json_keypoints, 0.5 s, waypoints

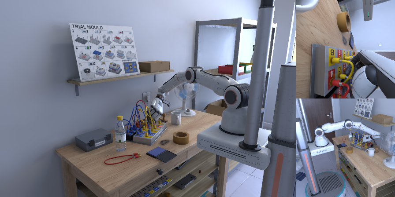R 722 -44 61, 39 56 -73, -83 56 -1, 0, tips 18 55 153, 26 83 156, 9 62 95, -15 60 82, -31 58 75. Base. Camera -319 1084 641, 66 -71 -25, -74 -68 0
{"arm": {"points": [675.1, -111.7, 149.2, 729.8, -50.1, 61.3, 713.3, -38.8, 61.2], "thumb": [18.1, 54.7, 153.3], "index": [26.4, 83.2, 155.7], "middle": [9.4, 62.4, 95.1], "ring": [-14.6, 60.0, 82.0], "little": [-31.1, 58.0, 75.1]}, "base": [0.0, 0.0, 0.000]}

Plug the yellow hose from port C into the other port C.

{"arm": {"points": [675.0, -112.4, 150.2, 738.4, -57.3, 61.9, 704.0, -33.7, 61.8], "thumb": [26.8, 35.1, 154.4], "index": [24.4, 93.6, 156.3], "middle": [8.4, 61.6, 104.7], "ring": [-14.4, 57.1, 97.4], "little": [-29.6, 55.5, 85.1]}}
